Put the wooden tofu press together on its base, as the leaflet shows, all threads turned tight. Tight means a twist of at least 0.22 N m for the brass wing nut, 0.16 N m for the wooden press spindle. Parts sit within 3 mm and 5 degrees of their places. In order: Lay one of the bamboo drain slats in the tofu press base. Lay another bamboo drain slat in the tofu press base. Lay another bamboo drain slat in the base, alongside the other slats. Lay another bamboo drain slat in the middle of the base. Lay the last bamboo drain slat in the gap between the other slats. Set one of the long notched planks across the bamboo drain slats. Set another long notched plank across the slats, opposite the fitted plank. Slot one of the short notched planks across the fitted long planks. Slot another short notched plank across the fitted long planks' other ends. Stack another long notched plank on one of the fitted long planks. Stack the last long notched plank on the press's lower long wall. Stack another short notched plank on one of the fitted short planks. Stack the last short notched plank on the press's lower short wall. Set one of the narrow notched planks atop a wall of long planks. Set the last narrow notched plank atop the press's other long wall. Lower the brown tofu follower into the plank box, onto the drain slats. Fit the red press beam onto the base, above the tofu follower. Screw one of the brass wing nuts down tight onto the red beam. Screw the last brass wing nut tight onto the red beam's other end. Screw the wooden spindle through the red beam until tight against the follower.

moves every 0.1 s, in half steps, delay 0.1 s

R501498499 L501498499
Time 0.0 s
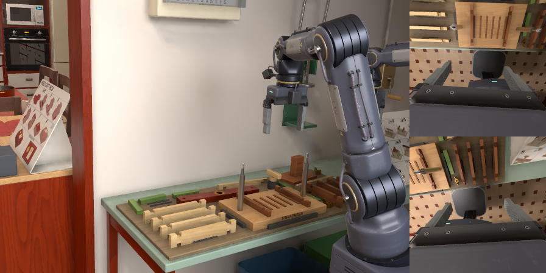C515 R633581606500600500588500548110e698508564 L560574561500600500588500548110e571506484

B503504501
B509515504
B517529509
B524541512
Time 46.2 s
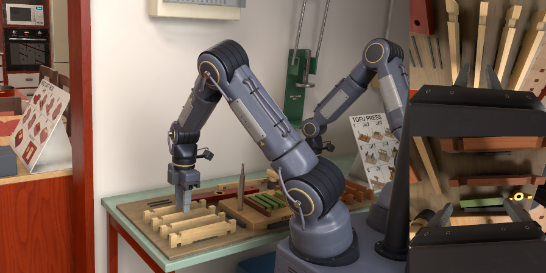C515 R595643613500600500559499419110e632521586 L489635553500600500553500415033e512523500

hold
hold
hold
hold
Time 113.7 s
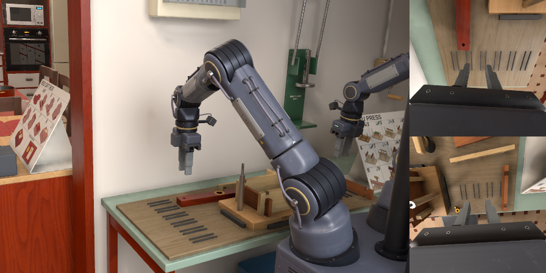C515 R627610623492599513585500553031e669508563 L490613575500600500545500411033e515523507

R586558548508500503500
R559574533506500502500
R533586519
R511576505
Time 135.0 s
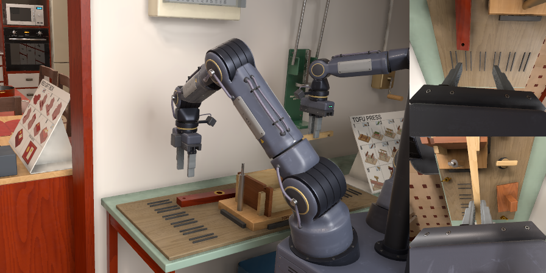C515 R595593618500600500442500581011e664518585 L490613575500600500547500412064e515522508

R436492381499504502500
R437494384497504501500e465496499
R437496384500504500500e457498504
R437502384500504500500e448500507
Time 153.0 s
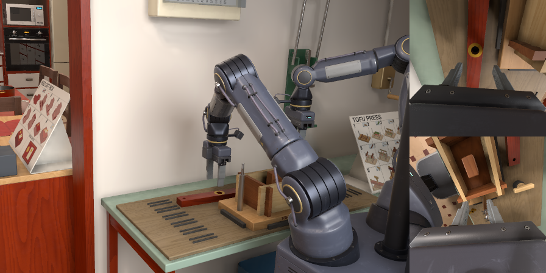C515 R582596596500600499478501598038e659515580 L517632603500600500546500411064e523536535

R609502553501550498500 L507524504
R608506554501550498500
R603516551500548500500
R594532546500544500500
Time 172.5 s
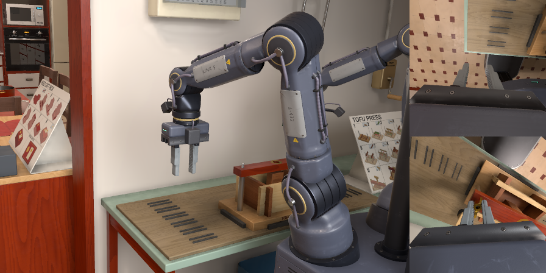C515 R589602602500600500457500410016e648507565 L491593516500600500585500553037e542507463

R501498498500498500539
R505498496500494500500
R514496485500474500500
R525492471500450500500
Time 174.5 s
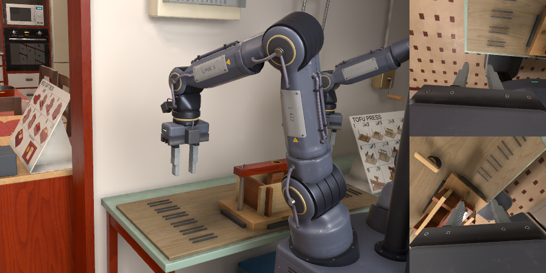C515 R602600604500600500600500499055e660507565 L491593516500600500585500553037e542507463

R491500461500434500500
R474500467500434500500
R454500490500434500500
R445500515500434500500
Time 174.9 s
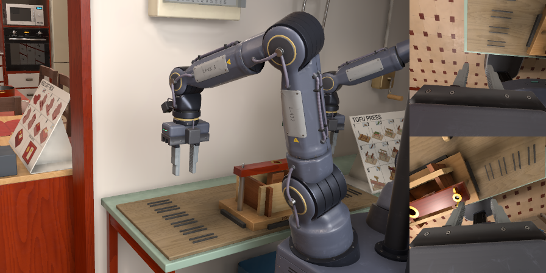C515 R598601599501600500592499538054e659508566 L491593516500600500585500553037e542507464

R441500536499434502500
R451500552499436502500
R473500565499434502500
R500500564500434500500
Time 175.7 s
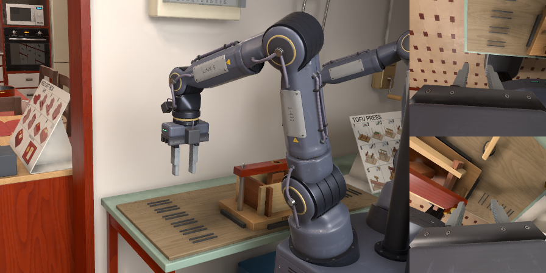C515 R593601614500600500524500597055e655512576 L491593516500600500585500553037e542507463

R511500460500434500500
R482500446500434500500
R454500449500432500500
R437500462500434500500
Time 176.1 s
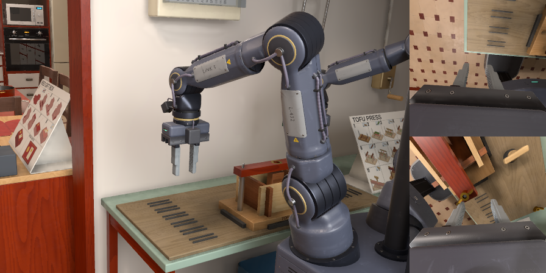C515 R591601606501600500476500597054e656511575 L491593516500600500585500553037e542507463

R429500485499436502500
R431500501499434502500
R456500521500436500500
R477498535500434500500
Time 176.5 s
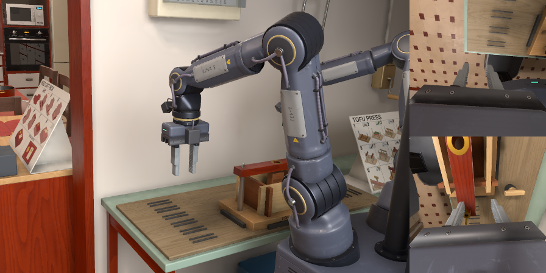C515 R578601605501600500435501576055e648515582 L491593516500600500585500553037e542507464

R503498540500434500500
R522500533499436502500
R540500509501436503500
R548500481502436501500
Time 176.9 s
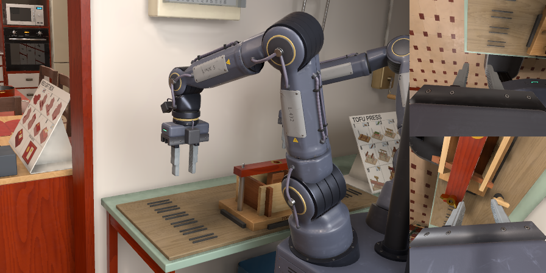C515 R582601611500600500406500533054e650517585 L491593516500600500585500553037e542507463

R540498452500436500500
R522498436500440500500
R501500435500460500500
R490500441
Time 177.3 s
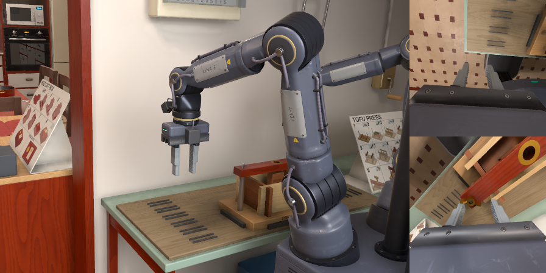C515 R586601600500600500400500499055e656514580 L491593516500600500585500553037e542507463

R489498465498498499500
R494498487
hold
hold
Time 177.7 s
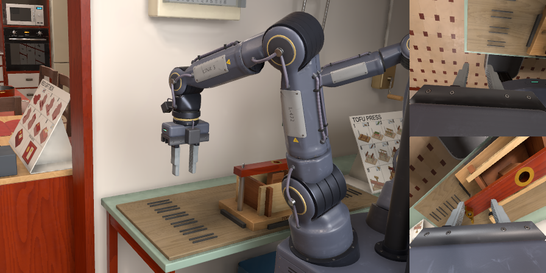C515 R584601596501600500400501498055e655514580 L491593516500600500585500553037e542507463

R510504511
R519506522
R526508526
R525508523
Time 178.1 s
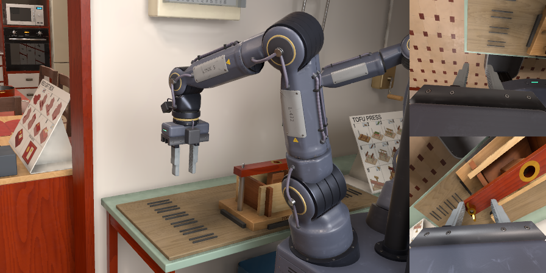C515 R587602600501600499400500498055e657514580 L491593516500600500585500553037e542507464

R516506515
hold
hold
R501498498500500500460
R503498499500500500460
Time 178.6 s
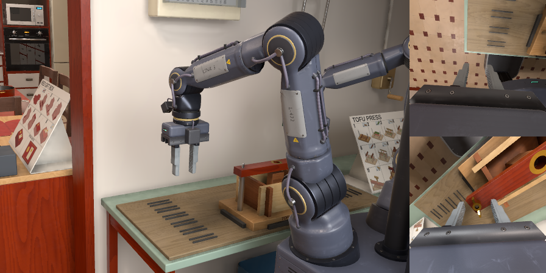C515 R589603602501600499400501498055e658514580 L491593516500600500585500553037e542507463

R503498499500500500460
hold
R501498498502500501460
R501500498502500501468
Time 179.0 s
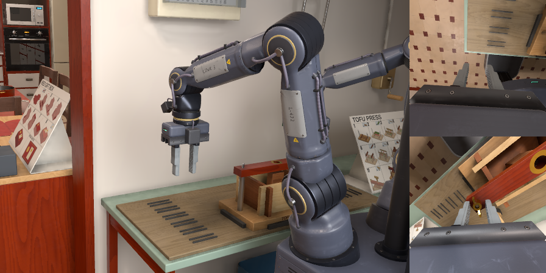C515 R589603602501600500400501498018e658514580 L491593516500600500585500553037e542507463

hold
hold
hold
hold
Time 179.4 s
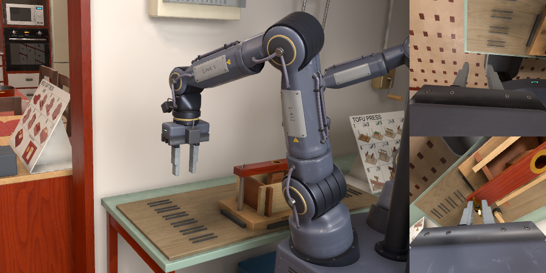C515 R589603602500600500400500499016e658514580 L491593516500600500585500553037e542507464

R499500497500506500500
R499500497500538500500
R499500497500574500500
R499500497500596500500
R498500499500598500500
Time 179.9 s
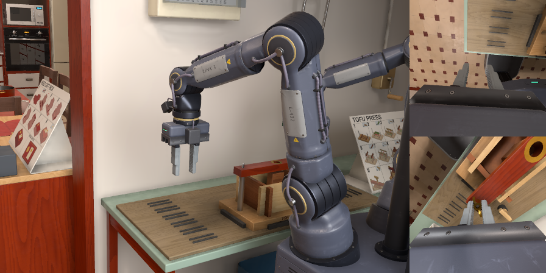C515 R589603602500600500405500532016e657513578 L491593516500600500585500553037e542507464

R498500499500598500500
R498500499500594500500
R498500499500584500500
R498500499500570500500
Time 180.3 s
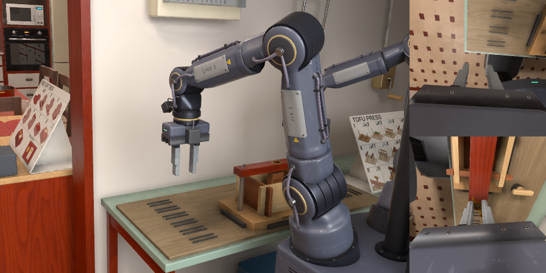C515 R589603602500600500447501585016e655512576 L491593516500600500585500553037e542507464

R497500501501560498500
R497500501500558500500
R497500501502558501500
R497500501502558501500
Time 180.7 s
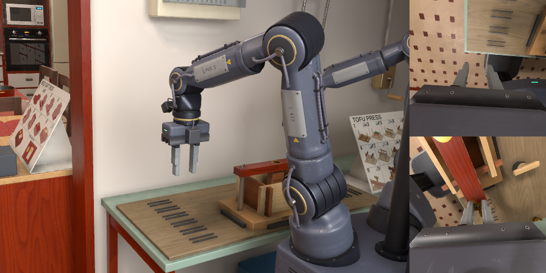C515 R589603602501600500487501599016e654511574 L491593516500600500585500553037e542507464

R497500501502558501500
R497500501500560500500
R497500501500558500500
R497500501502558501500
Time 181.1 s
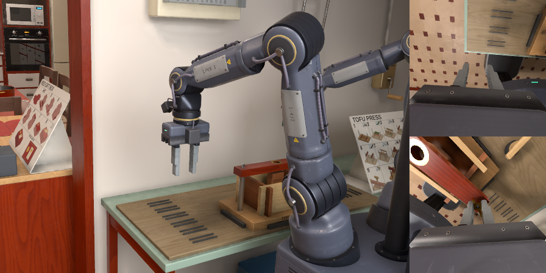C515 R589603601501600499533500594016e653510573 L491593516500600500585500553037e542507464

R497500501502558501500
R497500501502558501500
R496500502502558501500
R498500503502560501500
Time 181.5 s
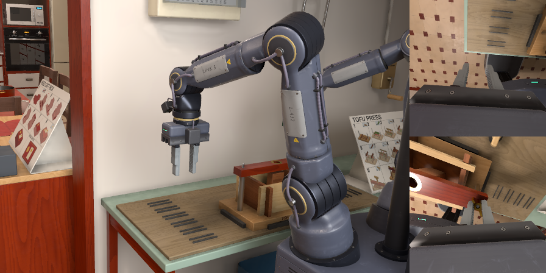C515 R589603601501600499564500577016e652510572 L491593516500600500585500553037e542507464

R498500503502560501500
R498500503502560501500
R498500503502558501500
R498500503503558499500
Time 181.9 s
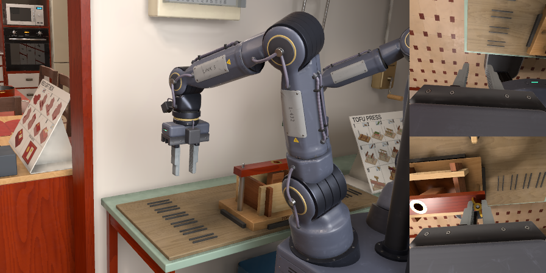C515 R589603601501600499591500540016e651509571 L491593516500600500585500553037e542507464

R498500503503560499500
R499500502502560501500
R499500502502560501500
R499500502502558501500
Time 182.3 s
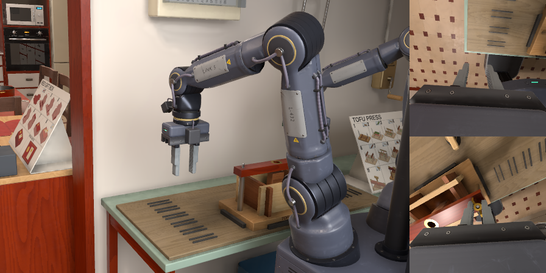C515 R589603601501600499600499501016e650509569 L491593516500600500585500553037e542507464

R499500502503546499500
R501500498500482500500
hold
hold
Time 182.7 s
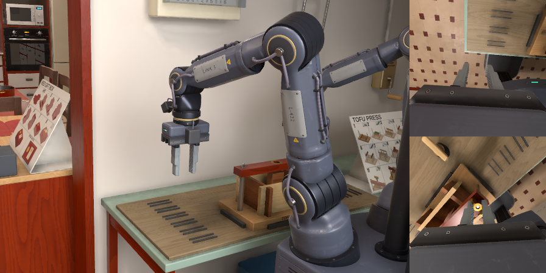C515 R589603601500600499600499497016e650508569 L491593516500600500585500553037e542507464

hold
hold
R501498498500498500515
hold
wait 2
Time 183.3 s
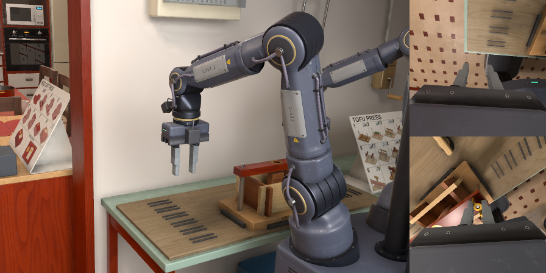C515 R589603601501600499600499499018e650508569 L491593516500600500585500553037e542507464

R503500499
R503500499
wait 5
R503500499
hold
hold
R503498499
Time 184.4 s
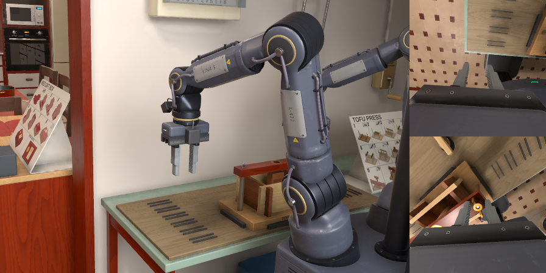C515 R589604601501600499600499500031e650508569 L491593516500600500585500553037e542507463

R503494499
R503480499
R502462501
R507440512502498501500
R513434527503498499500
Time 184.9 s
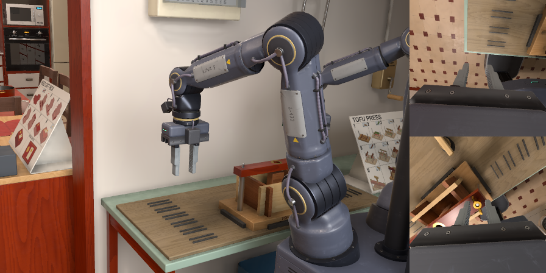C515 R590598602501600499600499500031e653508567 L491593516500600500585500553037e542507463

R526466557506500499500
R534508584507500500503
R540544597509500501500
R541558600512500500500
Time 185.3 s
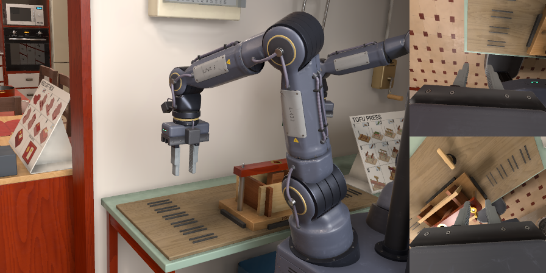C515 R595594615501600503600499500031e653509570 L491593516500600500585500553037e542507464

R543566601512500500500
R542566602512500500500
R541566600512500500500
R541566600512500500503
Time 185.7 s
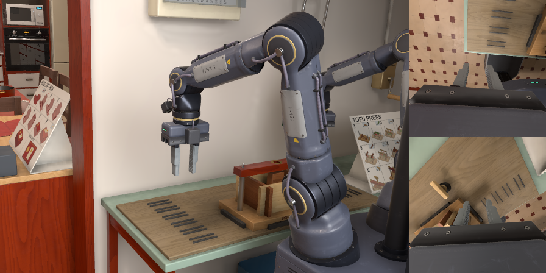C515 R603607636501599510600499500034e649514580 L491593516500600500585500553037e542507463

R542568602512500500500
R542566602512500500500
R541566600511500502500
R541564600512500503500
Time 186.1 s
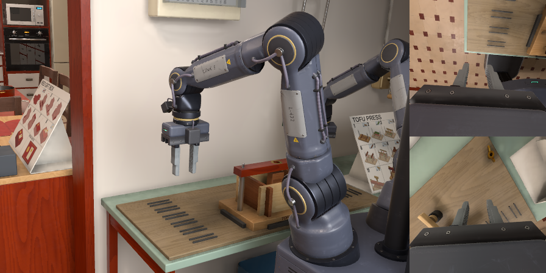C515 R612623660501598518600499500037e646523592 L491593516500600500585500553037e542507463

R539564596513500501500
R536558589512500500500
R525544568
R515526543506500502500
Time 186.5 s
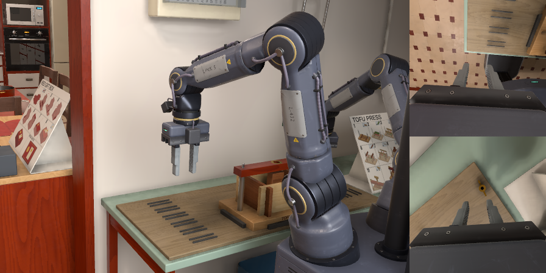C515 R619634676500597524600500500037e645535603 L491593516500600500585500553037e542507463

R508512521
hold
hold
hold
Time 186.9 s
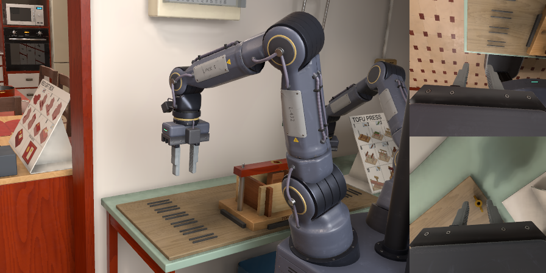C515 R620637681500597526600500500037e646537605 L491593516500600500585500553037e542507463

hold
hold
hold
R499498497
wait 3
R501506498
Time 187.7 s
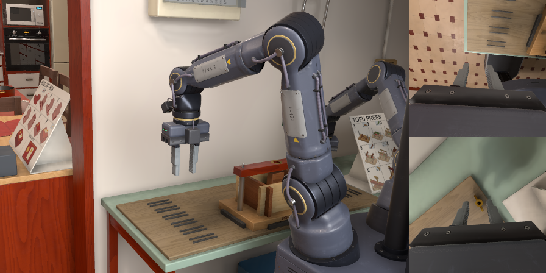C515 R620637681500597526600500500037e645537605 L491593516500600500585500553037e542507463

R502516497500498500500
R504524498
R503526499
R501524498
